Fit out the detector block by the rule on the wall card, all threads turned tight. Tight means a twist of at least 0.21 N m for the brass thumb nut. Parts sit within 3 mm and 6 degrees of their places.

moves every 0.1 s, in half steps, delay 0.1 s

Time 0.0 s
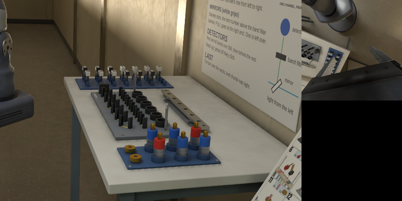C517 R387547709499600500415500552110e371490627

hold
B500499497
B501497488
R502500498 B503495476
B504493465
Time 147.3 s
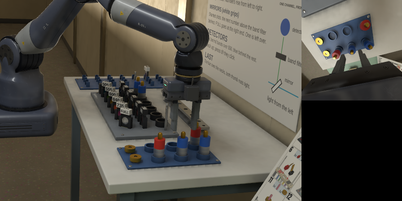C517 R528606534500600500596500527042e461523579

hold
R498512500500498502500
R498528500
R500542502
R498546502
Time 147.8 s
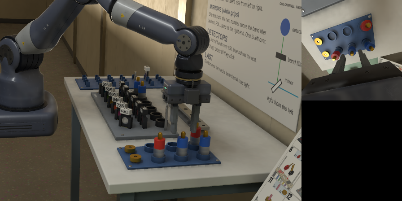C517 R528609534500600500596500528042e462524579

R498538500
R498524500
R498510502
hold
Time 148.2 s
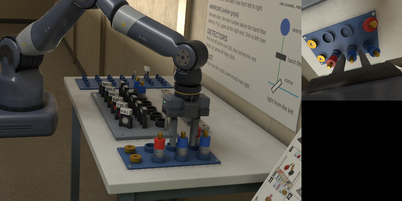C517 R528617534499600500596500528042e463527577

hold
R498498500500500500460
R498498500500500500460
R498500500500500500460
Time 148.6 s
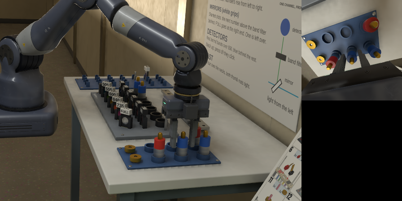C517 R528618534499600500596501528035e463527577

hold
hold
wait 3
R498476500
R498448500
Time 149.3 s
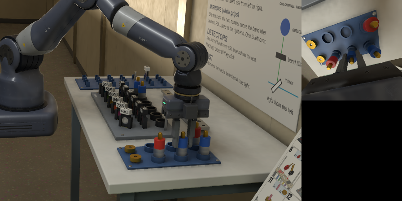C517 R528617534499600500596501528027e463527577

R498416502
R498398506
R493402530
R485418558
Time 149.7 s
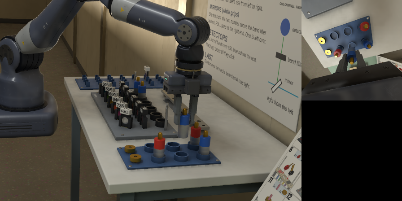C517 R527599535500600500596500528027e460522580

R478454587
R472484603
R473496611
R472498609
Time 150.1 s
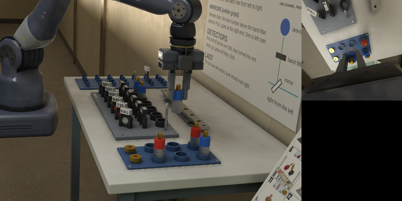C517 R523591554499600500596501528027e453510591

R472498609
R470498609
R470498609
R473498611
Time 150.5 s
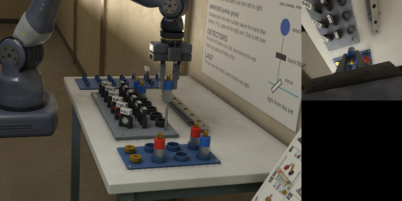C517 R517591578499600500596501528027e445501603

R472498609
R472498609
R472498609502500498500
R472498609
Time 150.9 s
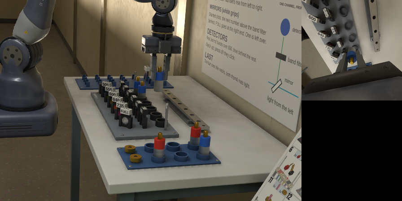C517 R511591602499600500596501528027e437497612

R471498611
R472502609
R476524595
R480548578
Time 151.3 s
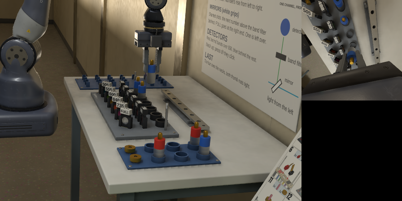C517 R505592625500600500596500528027e431494620

R487568546
R496574516
R500560500
R500536498
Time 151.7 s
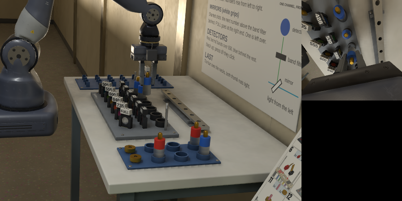C517 R503607634499600500596501528027e436496624

R500514498
hold
hold
hold
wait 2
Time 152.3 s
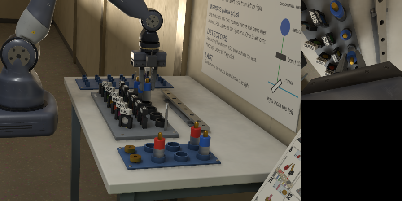C517 R503610634500600500596500528027e439497624

R500500498
hold
hold
R498498498
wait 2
R498502500
R498506500
R498508500
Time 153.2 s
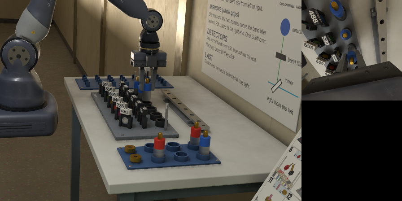C517 R503610634500600500596500528027e439497624

R498508500
R500512500
R500516500
R498520500
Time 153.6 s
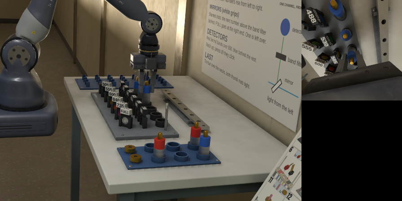C517 R503612634500600500596500528027e440498624

R498524500
R498522498
R498520498
hold
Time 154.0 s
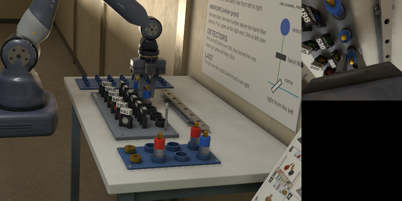C517 R503616634500600500596500528027e443499625

hold
R498506498
R498496498
R498492498
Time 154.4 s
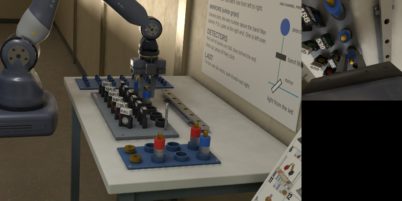C517 R503616634500600500596500528027e443499625

hold
hold
R498496498500500500515
R498498498
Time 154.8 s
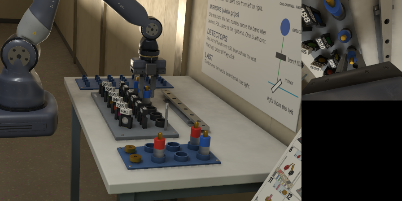C517 R503616634500600500596500528027e443499625

hold
hold
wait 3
R498478500
R500454496
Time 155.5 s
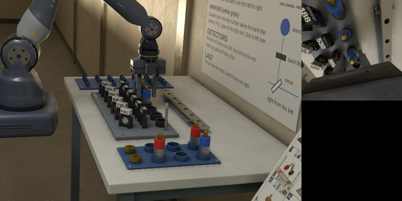C517 R503616634500600500596500528042e443499624

R504428486
R511418472
R523442441
R534476413
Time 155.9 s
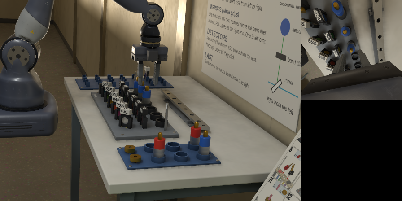C517 R504602631500600500596500528042e435496622

R540496399
R540500401
R540500401
R540500401
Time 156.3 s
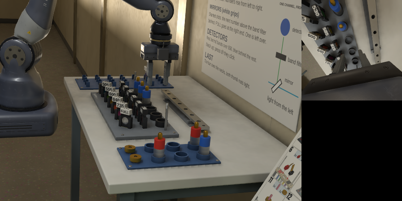C517 R512599611500600501596500528042e440498616

R542500401
R540500401
R540500399
R540500401
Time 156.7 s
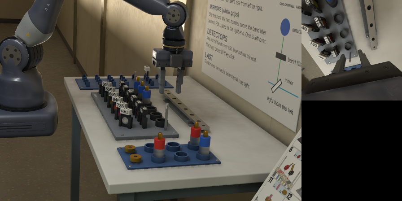C517 R521599590500600501596500528042e448503607

R540500401498500500500
R540500401
R540500401
R540500401
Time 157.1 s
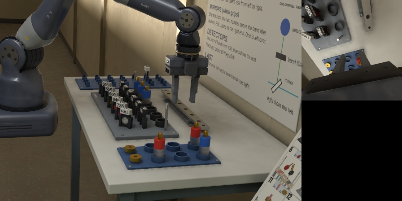C517 R530599568499600501596500528042e457511597

R540500401
R538502405
R532514421
R523526441
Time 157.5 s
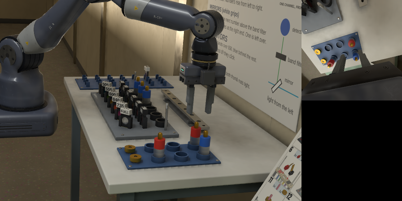C517 R539599547499600501596500528042e466525585

R511528468
R506522488
R502510498
R498504500
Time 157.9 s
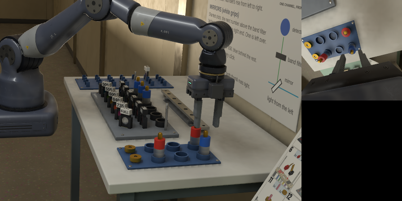C517 R543605538500600501596500528042e471534579

hold
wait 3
R498498502
hold
R498496502
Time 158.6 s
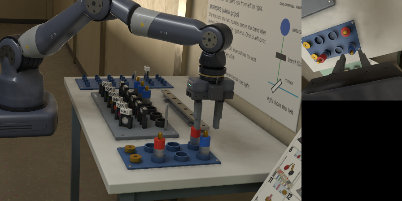C517 R543606538500600500596500528042e471534579

hold
R498498502
hold
R498506502
R498518500
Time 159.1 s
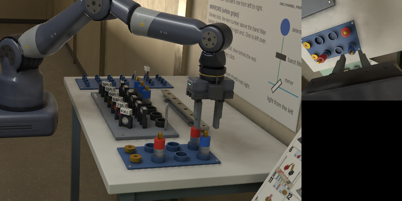C517 R543606538500600500596500528042e470534580

R498534500
R498546500
R498544500
R498532500
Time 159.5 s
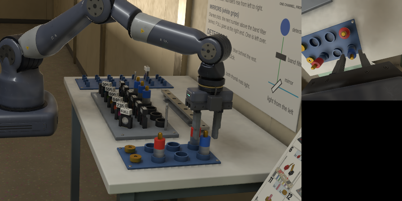C517 R543614538500600500596500528042e471536579

R498516502
R498504502
hold
R498498500500500500460
R498498500500500500460
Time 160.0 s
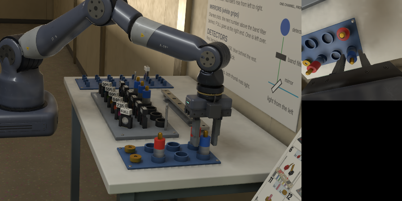C517 R543617538500600500596500528042e472537579

R498498500500500500460
hold
hold
hold
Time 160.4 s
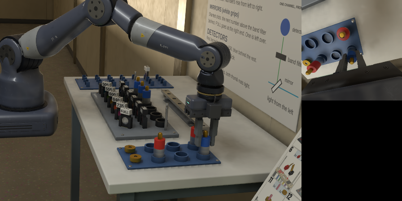C517 R543618538500600500596500528027e472537579

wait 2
R498476502
R498448502
R498416500
R496400504
R487402526
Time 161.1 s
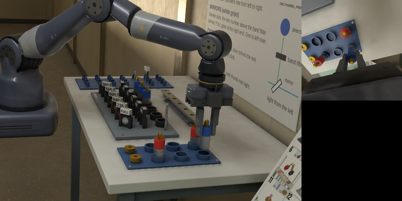C517 R543608538500600500596500528027e471534579

R475420555
R466454579
R456480595
R452496601
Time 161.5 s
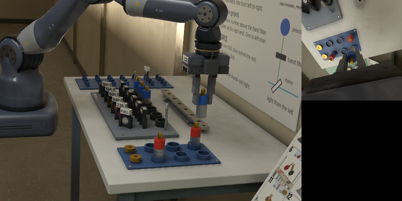C517 R538591549500600500596500528027e464521587

R452498603
R454498603
R454496601
R454496601
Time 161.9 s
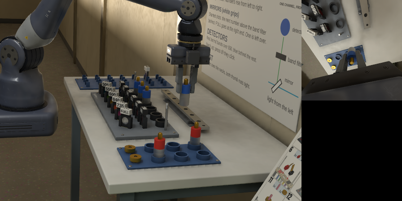C517 R528591571500600500596500528027e453507599

R452498603
R454498603
R454498601
R454498603
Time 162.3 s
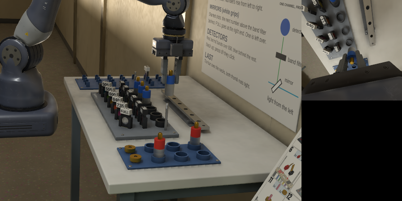C517 R519591593500600500596500528027e443500610

R454502601
R460524589
R468550573
R481570540
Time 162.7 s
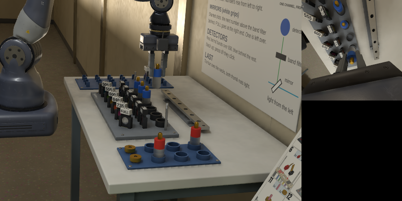C517 R509593614500600499596501528027e435496617

R494574512502500498500
R498558500
R498534498
R500514498
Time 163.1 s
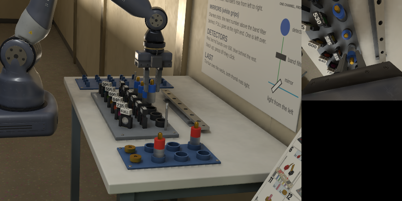C517 R507608620500600500596500528027e440498619

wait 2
R498498500
hold
R500504500
R500510500
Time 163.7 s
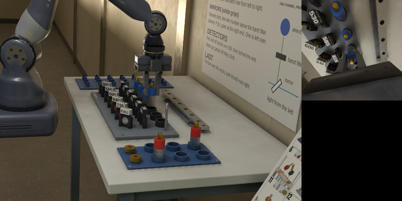C517 R507610620500600500596500528027e441498619

R500516500
R498520498
R498524498
R498526500
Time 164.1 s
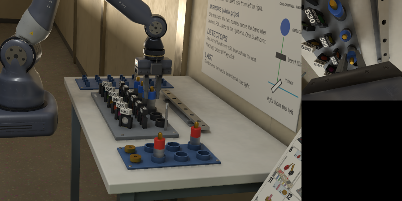C517 R507613620500600500596500528027e443499619

R498524500
R498520500
R496520500
hold
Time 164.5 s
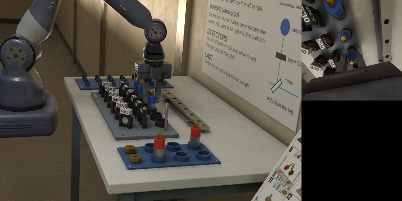C517 R507616620500600500596500528027e446500619

hold
R498508500
R498496500
R498494500
hold
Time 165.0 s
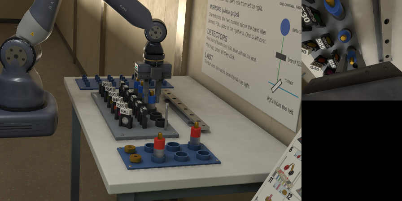C517 R507616620500600500596500528027e445500619

hold
R498496500500500500515
R498498500
hold
hold
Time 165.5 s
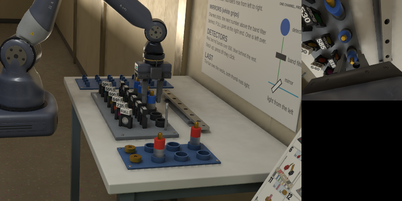C517 R507616620500600500596500528041e445500619

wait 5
R500500498
hold
hold
R498500498
hold
R500496498
R500476500
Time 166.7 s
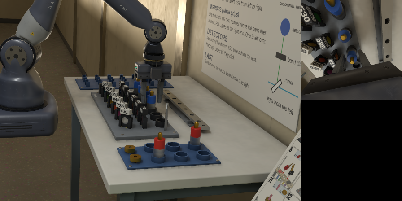C517 R507616619500600500596500528042e445500619

R500452498
R506428484
R513420466
R529444437
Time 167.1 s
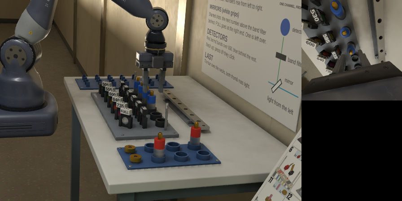C517 R508604617500600500596500528042e440498618

R540480413
R546498399
R546500397
R546500401
